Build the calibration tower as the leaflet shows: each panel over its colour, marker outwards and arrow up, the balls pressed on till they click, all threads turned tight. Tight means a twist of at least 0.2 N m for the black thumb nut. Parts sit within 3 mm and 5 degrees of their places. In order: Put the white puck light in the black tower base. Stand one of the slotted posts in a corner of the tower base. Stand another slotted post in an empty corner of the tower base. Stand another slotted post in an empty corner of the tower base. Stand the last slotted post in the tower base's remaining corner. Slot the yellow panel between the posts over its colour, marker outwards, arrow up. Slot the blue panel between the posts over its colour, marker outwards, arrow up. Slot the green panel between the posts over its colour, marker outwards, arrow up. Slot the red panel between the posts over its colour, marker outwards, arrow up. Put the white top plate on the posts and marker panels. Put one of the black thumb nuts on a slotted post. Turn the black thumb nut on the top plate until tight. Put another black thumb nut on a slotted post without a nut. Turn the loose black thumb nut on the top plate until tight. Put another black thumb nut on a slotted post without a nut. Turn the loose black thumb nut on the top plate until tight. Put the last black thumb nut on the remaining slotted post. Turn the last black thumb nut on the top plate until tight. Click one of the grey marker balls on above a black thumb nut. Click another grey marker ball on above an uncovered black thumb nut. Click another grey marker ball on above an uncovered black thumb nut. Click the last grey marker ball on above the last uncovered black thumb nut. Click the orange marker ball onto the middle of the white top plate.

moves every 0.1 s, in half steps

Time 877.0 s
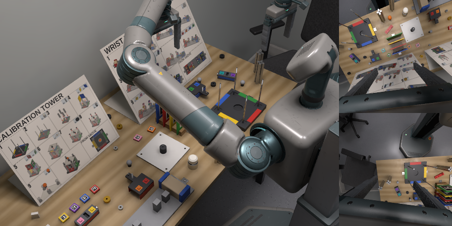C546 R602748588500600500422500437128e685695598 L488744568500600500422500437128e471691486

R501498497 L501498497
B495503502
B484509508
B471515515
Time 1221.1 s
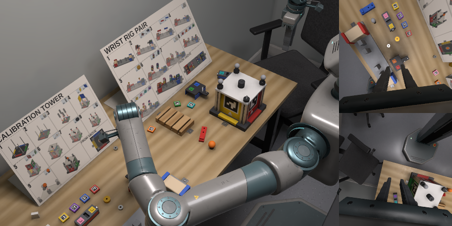C546 R617758593500600500446500416032e695708622 L462785457500600500446500584038e493728379

L412524389498436501500
L413528391498438501500
L413528391499438503500
L414530392499438503500
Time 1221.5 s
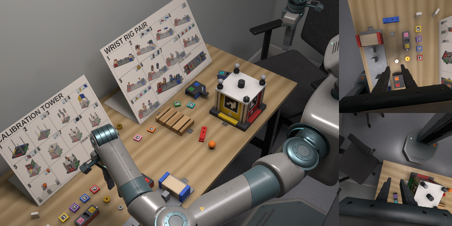C546 R616758593500600500446500416032e695708622 L448789441501600500422501562038e497732372

L413530391499436503500
L416532394499438503500e505508491
L424536403499442503500e501504497
L435540418499450503500
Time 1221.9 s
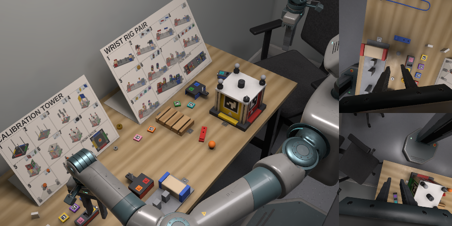C546 R616758593500600500446500416032e695708622 L432796421501600500403501526038e499733369

L457542446499466503500
L478542472
L493534492
L500524500
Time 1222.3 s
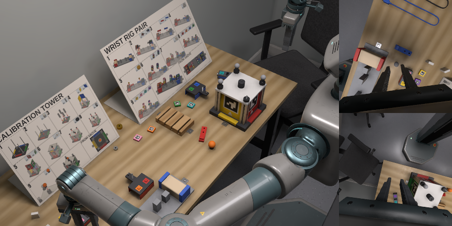C546 R616758593500600500446500416032e695708622 L426803414501600500401501511038e499735369

L503514501
L503508501
hold
hold
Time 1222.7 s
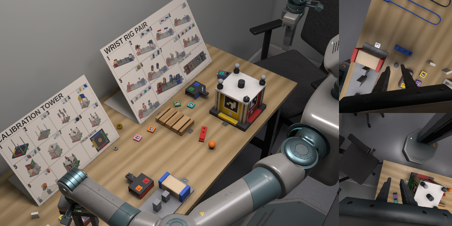C546 R616758593500600500446500416032e695708622 L426805414500600500401500511038e499735369

L503498501
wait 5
L503496503
hold
hold
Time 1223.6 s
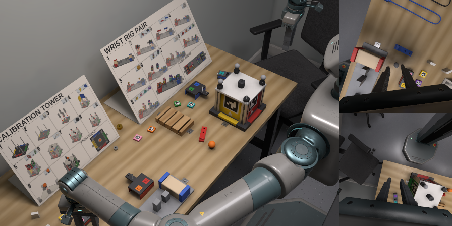C546 R616758593500600500446500416032e695708622 L427805415500600500401500511038e499735369

hold
hold
L500514500
L498532501
L498546501502498499500
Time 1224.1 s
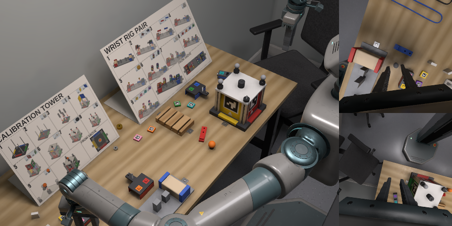C546 R617758593500600500446500416032e695708622 L426808415500600500401500511038e498736370

L498548501
L500540500
L502528499
L503516501
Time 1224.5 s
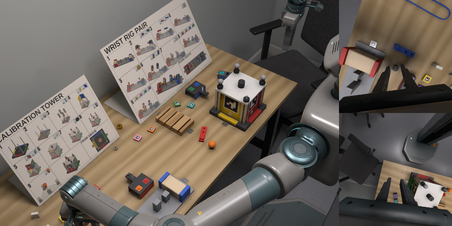C546 R616758593500600500446500416032e695708622 L426815415500600500401500510038e498738370

L503508501
hold
hold
hold
L502498499500500500461
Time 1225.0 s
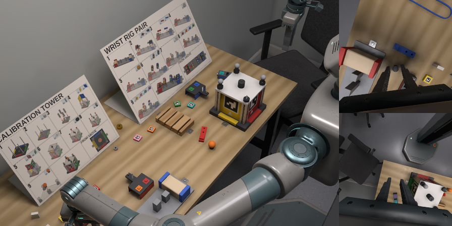C546 R616758593500600500446500416032e695708622 L426816415500600500401500510038e498738371

hold
hold
hold
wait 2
L503468501500502500500
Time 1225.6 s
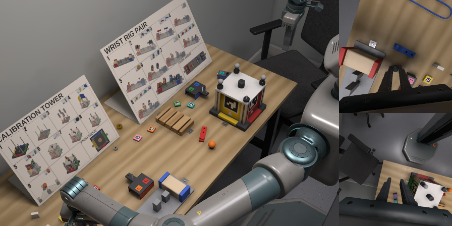C546 R616758593500600500446500416032e695708622 L426816415501600500401501510019e498738371

L505438502500504500500
L515404511500514500500
L531388524500524500500e508474493
L555390545500532500500e506472493
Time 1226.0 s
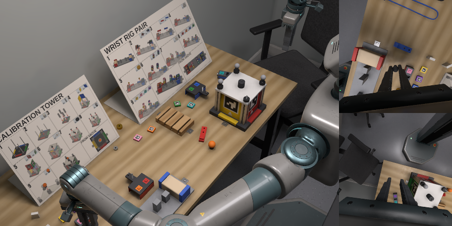C546 R616758593500600500446500416032e695708622 L429801417500600501402500519019e499736369

L575404563500536500500
L591426577500536500500
L601444585499538498500
L607460589499538498500
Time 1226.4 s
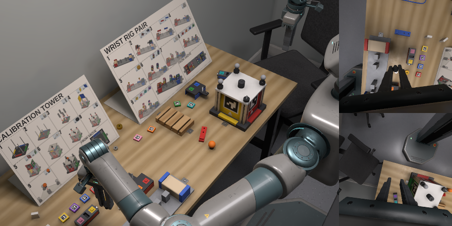C546 R617758593500600500446500416032e695708622 L443789430499600500408499540019e500733367

L610468592499538498500
L611474593501538497500
L612474595501540497500e481480529
L612476595501540497500
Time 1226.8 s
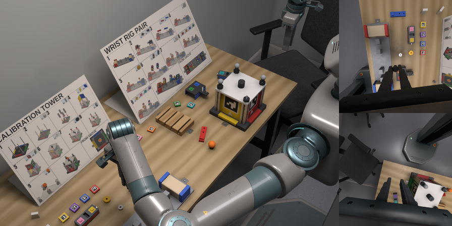C546 R616758593500600500446500416032e695708622 L461784446499600500420499559019e499731370

L612476595501538497500
L611476593501538497500
L611476593501538497500
L611476593501538497500e464468572
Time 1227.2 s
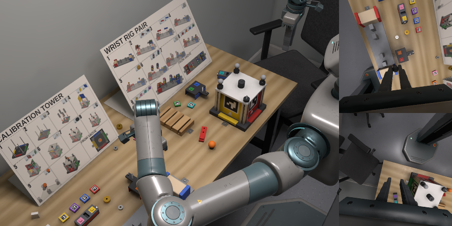C546 R617758593500600500446500416032e695708622 L477781460499600500433499574019e494727377

L612476595499538498500e463460580
L613476595499538498500e462460593
L613476595501538497500e465458600
L611476593501538497500e467458612
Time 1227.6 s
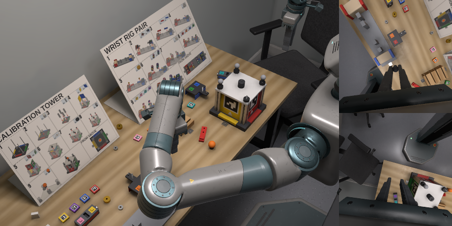C546 R617758593500600500446500416032e695708622 L497776478499600500453500588019e488720392

L611476593501540497500e470458620
L611474593501540497500e476456628
L611476593501538497500e483454634
L611474593501538497500e491454637
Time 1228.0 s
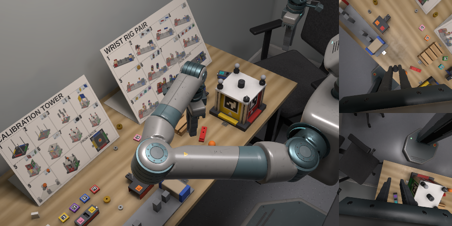C546 R617758593500600500446500416032e695708622 L515772494499600500474500597019e484712412

L611476593501538497500e500454644
L610476592501538497500
L610476592501538497500
L610476592502538499500
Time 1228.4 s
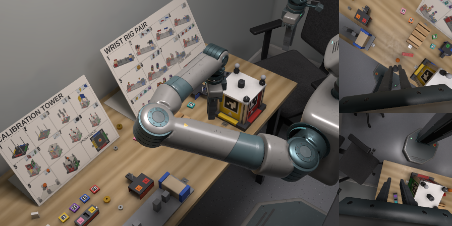C546 R617758593500600500446500416032e695708622 L533768509500600500496500600019e485704437

L608476592502538499500
L610474592502538499500e544468646
L609476590501538497500e552470641
L607478590502538499500
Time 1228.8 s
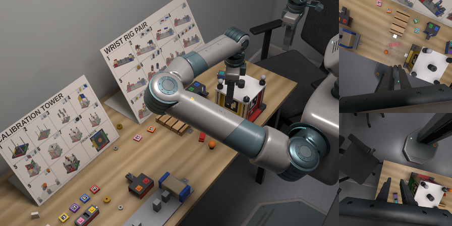C546 R617758594500600500446500416032e695708622 L552764525500600500519500598019e491699462

L605482589502538499500
L597494582502536499500
L586506569502530499500
L557524544502520499500
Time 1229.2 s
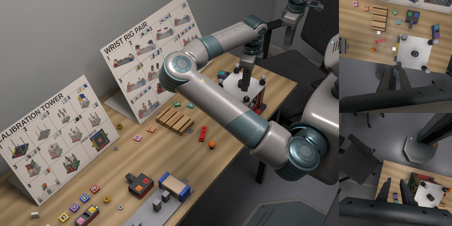C546 R617758594500600500446500416032e695708622 L568764539500600499538501592019e502697483

L528532521e514518535
L509532505
L502526499
L501516497
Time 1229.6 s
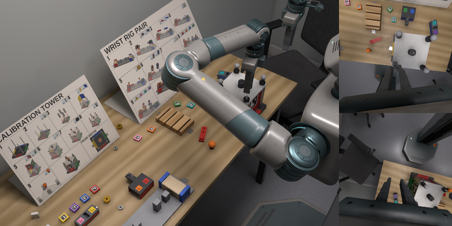C546 R617758593500600500446500416032e694708622 L570769541500600500540500591019e503700488

L501510497
hold
hold
hold
hold
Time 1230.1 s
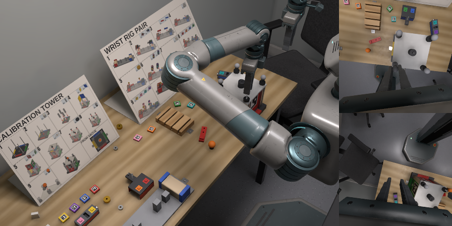C546 R617758594500600500446500416032e695708622 L570770541500600500540500591019e503700488

hold
hold
hold
L498500494
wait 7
L505504496
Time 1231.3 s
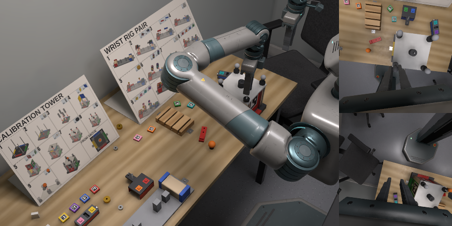C546 R617758594500600500446500416032e695708622 L569770541500600500540500591019e503701488

L507508495
L507510495
L503508497
L501510497
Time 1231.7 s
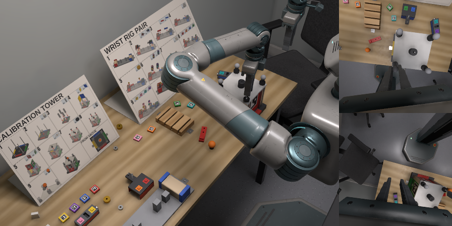C546 R617758594500600500446500416032e695708622 L570772541500600500540500591019e503701489

L500512496
L500514496
L500514496
hold
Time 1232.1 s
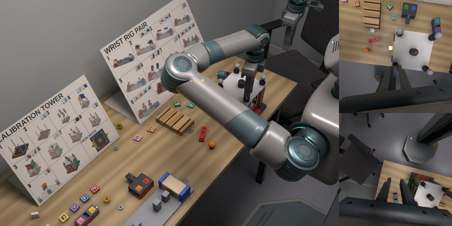C546 R617758593500600500446500416032e695708622 L570774540500600500540500591019e503703489

L501504497
hold
hold
L501504497
L501508497
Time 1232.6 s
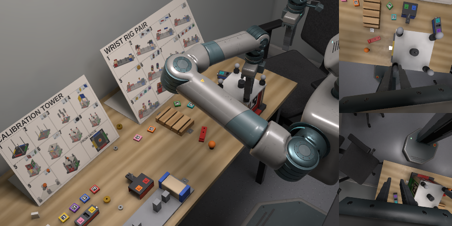C546 R617758593500600500446500416032e695708622 L570775541500600500540500591019e503703489

L501514497
L501516497
L501520497
L501522497
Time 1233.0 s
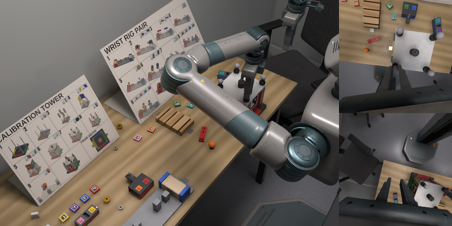C546 R617758593500600500446500416032e695708622 L570776541500600501540500592019e503704490

hold
hold
hold
L501510497
L500500496
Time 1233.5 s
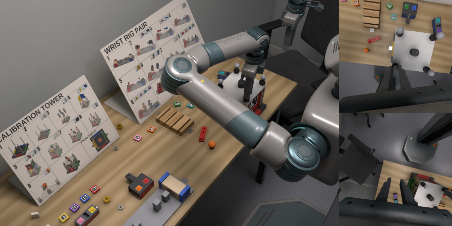C546 R617758593500600500446500416032e695708622 L570776541500600500540500592019e503704490

L501496497
L501492497
hold
hold
hold
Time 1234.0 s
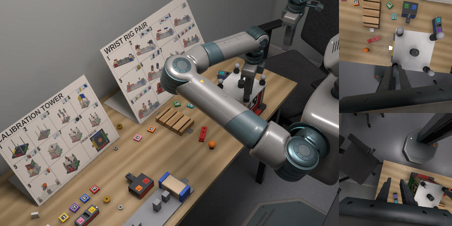C546 R617758594500600500446500416032e695708622 L570776541500600500540500592019e502704490

L501492497500500500512
hold
hold
hold
hold
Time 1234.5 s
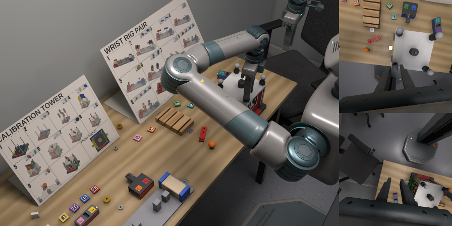C546 R617758593500600500446500416032e695708622 L570775541500600500540500591031e503704489

hold
hold
hold
L500474494e504482494
L494452490500500500503e501470482
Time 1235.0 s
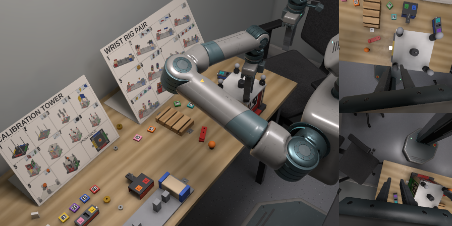C546 R617758594500600500446500416032e695708622 L570774540500600500540500591031e503703489

L469442471500496500500e486468454
L443454450500490500508
L422484430500486500500
L410512422500482500506
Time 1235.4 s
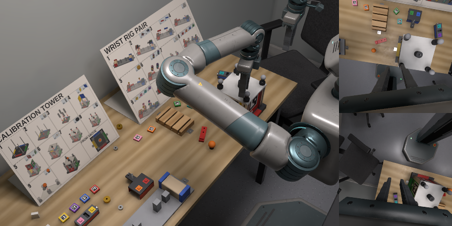C546 R617758594499600500446500416032e694708622 L563767534500600500536500593039e498699478

L410538420500482500500
L413552423500482500500e445540395
L418564425498482501500e449550400
L422572428498482501500e457552403
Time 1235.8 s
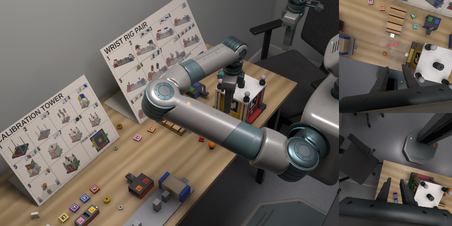C546 R617758593499600500446500416032e695708622 L547774522501600501526499597045e488706460

L429584436498480501500
L439594445500482500500
L458598459501482502500
L474594472501486502500
